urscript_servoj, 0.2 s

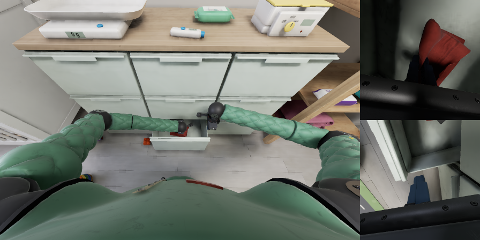R joints 40 52 -71 124 50 -86 -21, 546 -196 322, 4 0 -100, 100 -1 4, 0. L joints 52 23 -104 89 18 -63 5, 678 -8 95, 49 -1 -87, -87 1 -49, 8. Torso joints 295. Base. Head 0 56. Camera 141 5 1044, 54 -1 -84, 0 -100 0
servoj([0.6995, 0.9091, -1.2455, 2.1680, 0.8787, -1.5068, -0.3725]) # right
rq_move(255) # right
servoj([0.9080, 0.3998, -1.8220, 1.5580, 0.3091, -1.0961, 0.0826]) # left
rq_move(237) # left
set_torso([0.295])
set_base([0.000, 0.000, 0.0000])
set_head([-0.0025, 0.9769])

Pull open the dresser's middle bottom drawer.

servoj([0.9054, 0.3949, -1.8204, 1.5445, 0.3005, -1.0882, 0.0842]) # left
rq_move(239) # left
